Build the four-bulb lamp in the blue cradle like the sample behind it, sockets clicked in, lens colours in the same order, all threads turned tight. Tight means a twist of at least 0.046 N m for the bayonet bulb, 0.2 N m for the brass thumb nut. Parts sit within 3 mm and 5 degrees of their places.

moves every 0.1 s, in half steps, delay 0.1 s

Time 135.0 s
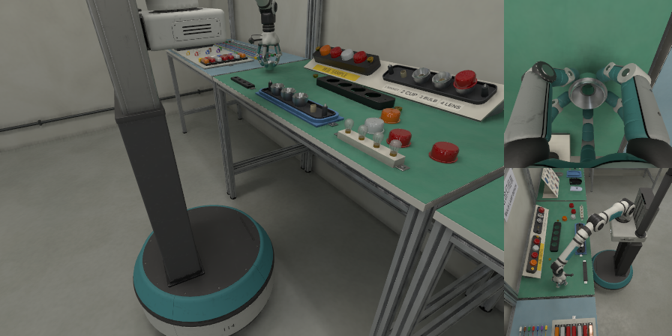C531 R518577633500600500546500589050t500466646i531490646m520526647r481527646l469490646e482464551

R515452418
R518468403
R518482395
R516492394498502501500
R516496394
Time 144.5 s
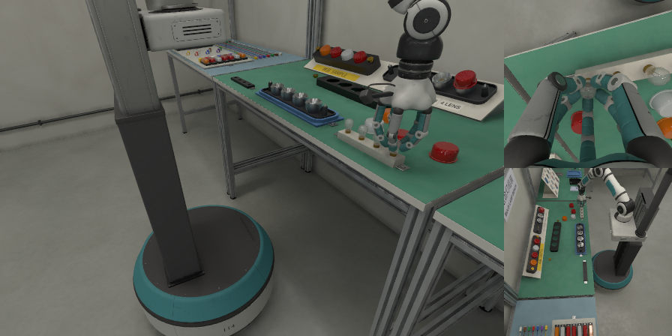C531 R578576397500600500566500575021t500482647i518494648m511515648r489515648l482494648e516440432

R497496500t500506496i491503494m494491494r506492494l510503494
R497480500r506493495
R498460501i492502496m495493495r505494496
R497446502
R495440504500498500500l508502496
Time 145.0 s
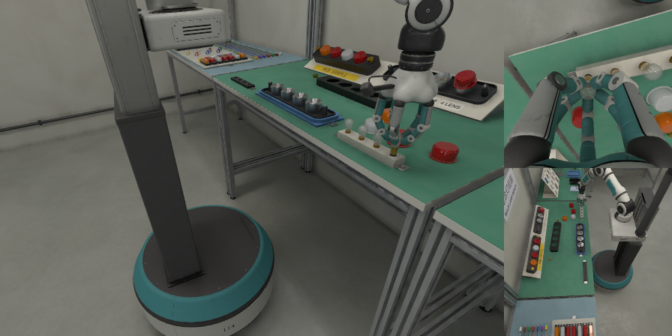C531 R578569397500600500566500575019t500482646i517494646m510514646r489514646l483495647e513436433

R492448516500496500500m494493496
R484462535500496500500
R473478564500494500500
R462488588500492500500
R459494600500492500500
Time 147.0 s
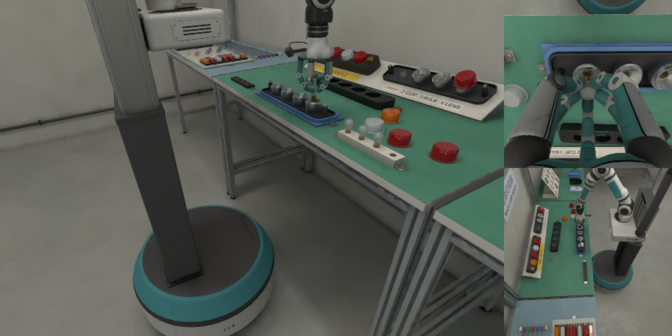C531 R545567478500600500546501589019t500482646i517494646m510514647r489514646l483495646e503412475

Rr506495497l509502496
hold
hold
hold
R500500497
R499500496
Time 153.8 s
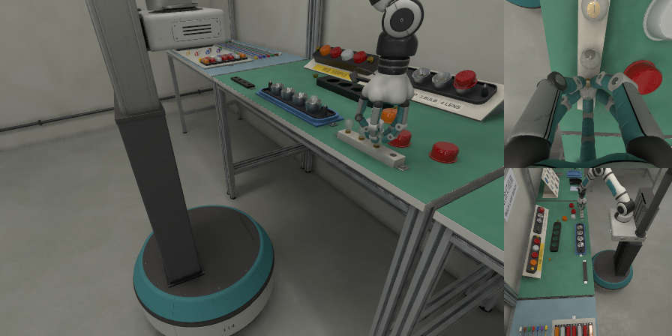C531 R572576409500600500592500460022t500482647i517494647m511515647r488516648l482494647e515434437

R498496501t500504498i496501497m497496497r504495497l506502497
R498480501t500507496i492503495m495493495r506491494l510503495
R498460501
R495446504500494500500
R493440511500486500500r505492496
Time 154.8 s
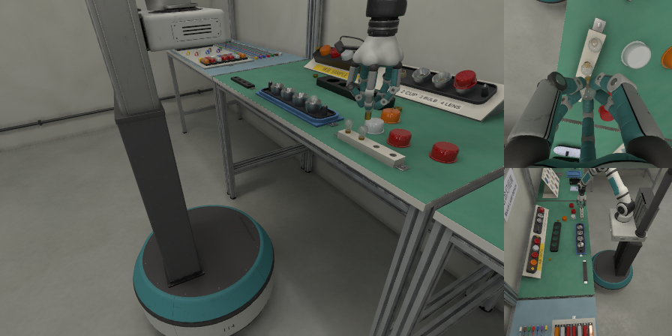C531 R566559424500600500600500491020t500482646i516495646m510514646r489515647l483495647e505418448

R466496580501462502500
R466498580501462502500
R466498580500462500500
R466498580500462500500
R464498578502464499500
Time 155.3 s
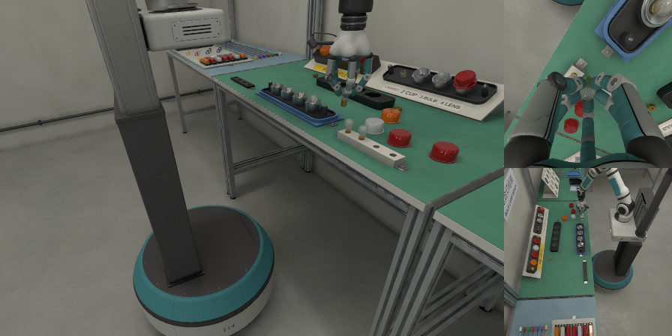C531 R558559444500600499597500524020t500482646i516495646m510514646r489515647l483495647e502413456

R463500579503464500500
R466498580501462502500
R466498580500462500500
R466498580502462499500
R464498578501462502500
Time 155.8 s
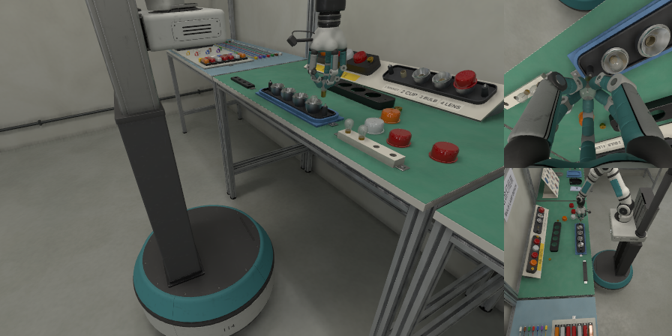C531 R548559468500600500580500560020t500482646i516495646m510514646r489515647l483495647e497407470

R466498577501462502500
R467502579502464499500
R466506577502464499500
R468518570501464502500
R473530559501470502500
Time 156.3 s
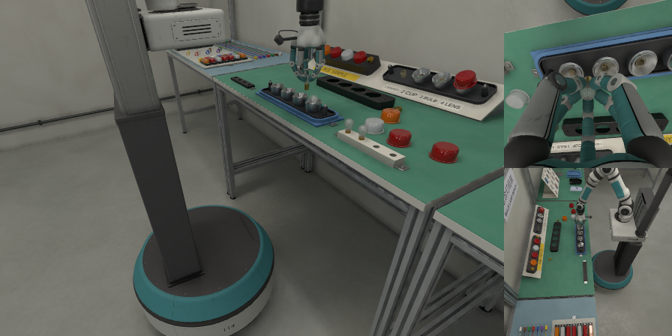C531 R540560488500600499557500582020t500482646i516495646m510514646r489515647l483495647e494406479

R484534535502482499500
R493530513502490499500
R498518501
Rm496494497r504491495
R498498497
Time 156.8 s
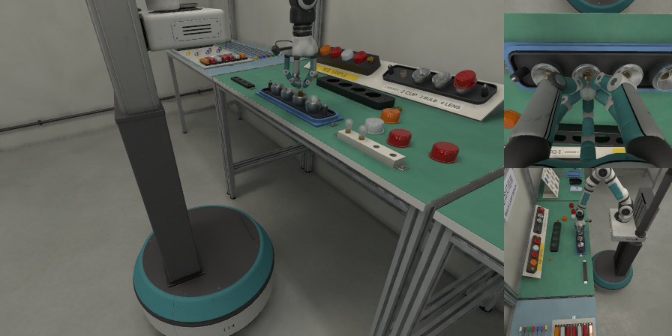C531 R537567495500600500545500589020t500482646i516495646m510514646r489515647l483495647e499410485

hold
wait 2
R500500497
R501500494
hold
hold
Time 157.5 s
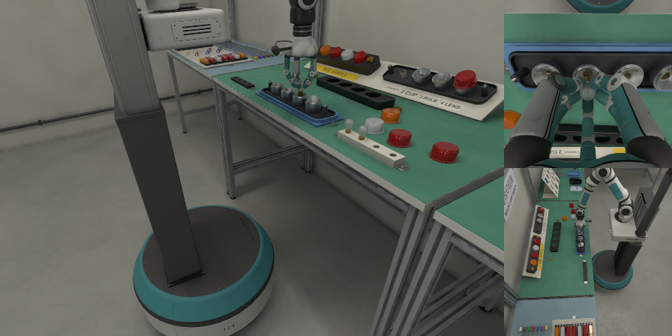C531 R537567495500600500546500589020t500482646i516495646m510514646r489515647l483495647e499410485

hold
R497518500
R498536501
R500534500
R499522498500508500500
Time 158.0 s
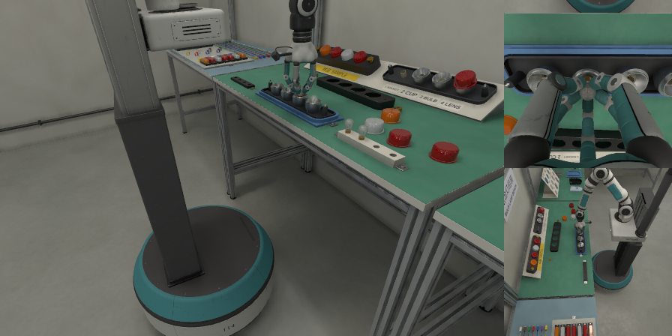C531 R537573495500600500546500589020t500482646i516495646m510514646r489515647l483494647e504415486

R498510497500544500500
R499500498500582500500
R499502498500602500500
R499502498500604500500
R499500498500604500500
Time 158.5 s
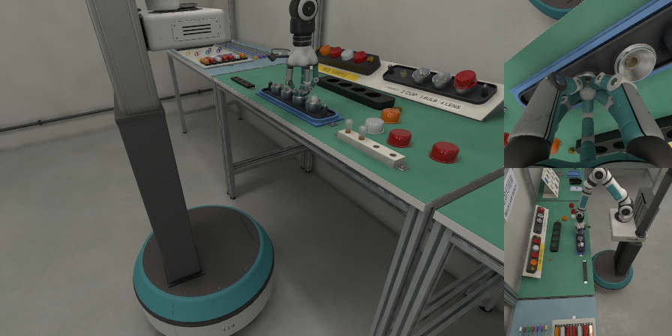C531 R537574495500600500593500536020t500482646i516495646m510514646r489515646l483495647e505416486

R499500498502604499500
R499500498502604499500
R499500498500604500500
R499500498500604500500
R498500497500604500500
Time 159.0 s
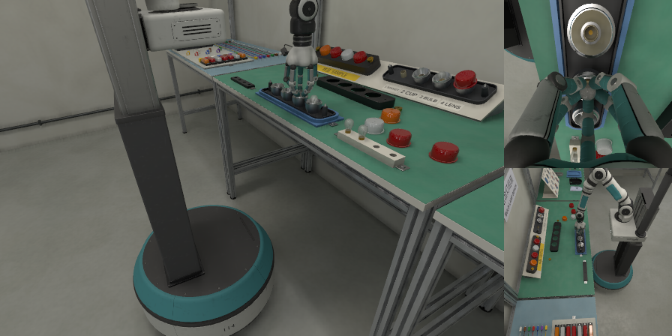C531 R537574495500600500587500450020t500483646i516494646m511514646r489515646l483495647e505416486

R498500497500580500500
R499500498500538500500i494508496r502490496l511498495
Ri495511496m491498497l511494496
R499500498502502499500m490499497r501490497l512493496
hold
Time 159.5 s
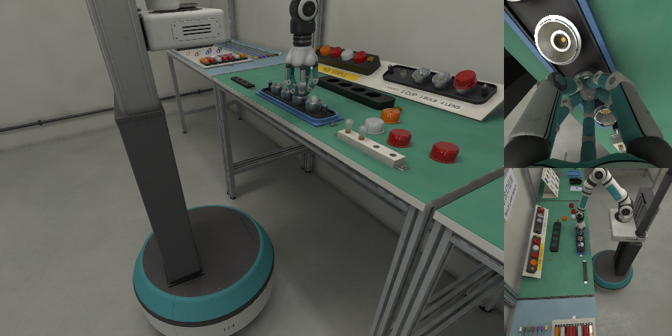C531 R537575495500600500555500417019t500483646i515491646m514511646r491515646l483499646e505416486

Rt500505498m489500496r500490496
hold
R499500498t500503499i497504498m495499498r500495498l505498498
R499498498t500500499i499500500m501499500r500500501l500501500
Rt500499500i501500500m501499500r500501500l499500500
R499498498m501500500r499500500l499499500
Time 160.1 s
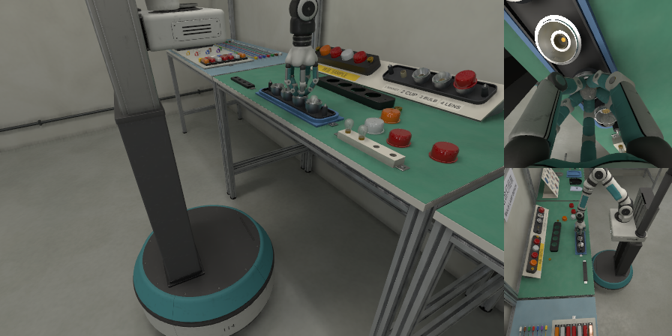C531 R537574495500600500555500416021t500482646i515489646m515512646r491516647l482500647e505415486

R499490498t500499500i502500500m501501500r499501500
R499474498t500498500i502500500r498501500l499498500
R501462492500498500500t500495500i506499500m502504500r496504500l495497500
R506458478500496500500t500492500i509500500m503508500r494506500l492494500
R517464457500490500500t500490500i511500500m503510500r493507500l490493500
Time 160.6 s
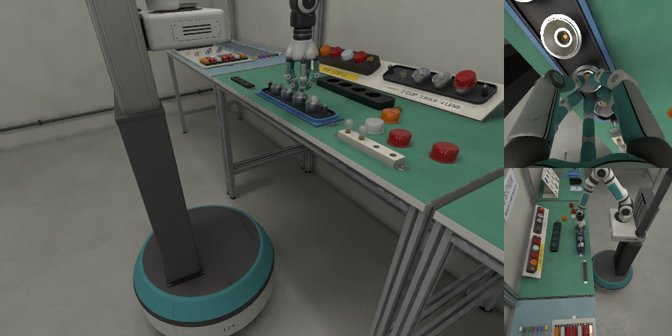C531 R537569494500600500556500417028t500478646i519489646m516515646r488519647l479498647e501412485

R527476431500484500500t500493500i508501500m502508500
R533488411500480500500l496497500
R537494403500480500500
R537498401498478501500m500502500l500499500
R538500402497478500500
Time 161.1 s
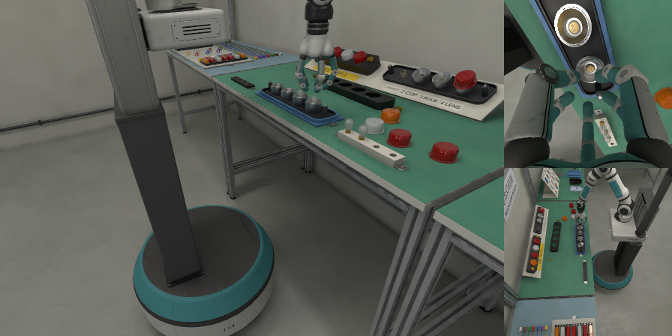C531 R547564470500600501570501429045t500470646i529490646m519524646r482524647l471491647e501410470

R537500403499478498500
R537498403500478500500
R535498402498478501500
R537498403497478500500
R537500403499478498500
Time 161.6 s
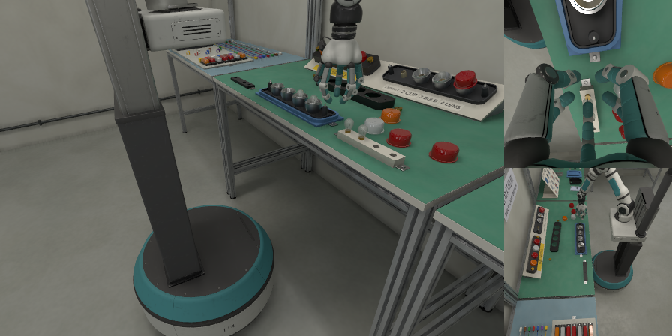C531 R558564443499600500584501445045t500470646i529490646m518525646r482525647l471491647e505415456

R537500403499478498500
R533506411499480498500
R528514425500484500500
R520520447500488500500
R509526473
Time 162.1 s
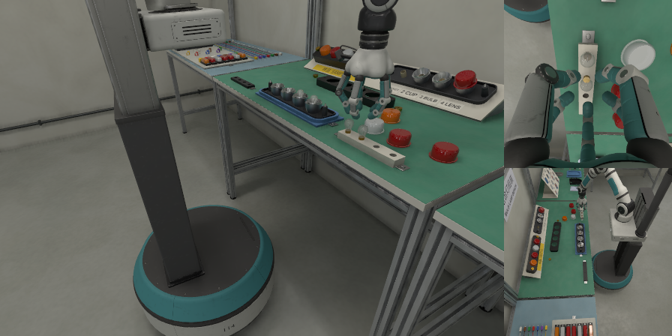C531 R566567422500600501591501459045t500470646i529490646m518525646r482525647l471491647e508422446

R501520492497498500500
R497508500
hold
hold
hold
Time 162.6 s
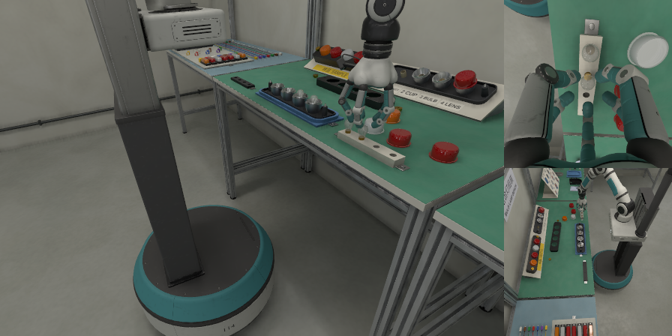C531 R567570420500600500592500461045t500470646i529490646m518525646r482525647l471491647e511426443

hold
hold
R497496502
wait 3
R498514501t500503500i497501500m498498500r502497500l503501500
R498526501t500507500i494503500m496495500r504494500l507502500
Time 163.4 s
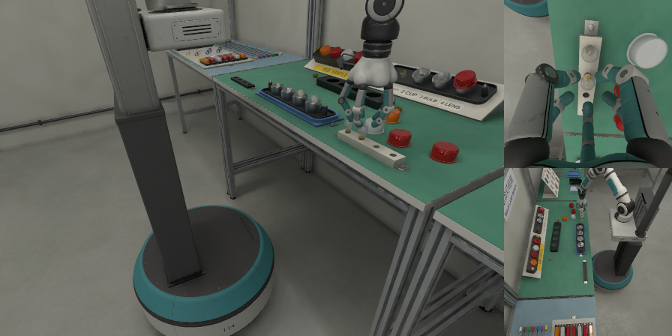C531 R567570420500600500592500461045t500470646i529490646m518525646r482525647l471491647e511426444

R497528500t500509500i491503500m494493500r506492500l510503500
R497520500t500511500i490504500m494491500r507491500l511503500
R497510500i490503500m493491500r503495500l505502500
Ri495502500m497496500r504495500l505502500
Rt500499500i496502500m497496500r501499499l501500500
